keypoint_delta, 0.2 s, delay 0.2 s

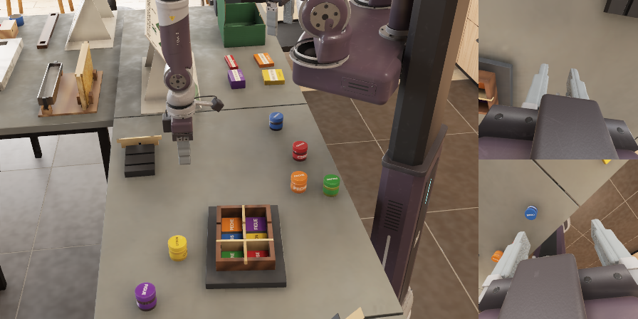R 113 626 1555, 0 100 0, 49 0 87, 94. L -144 800 1147, 0 100 0, -8 0 100, 30. Base. Camera 1707, -1 58 82, 100 1 0

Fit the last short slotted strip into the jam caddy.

R500500500500499500500499500 L442500586498499500501499500 B500500500
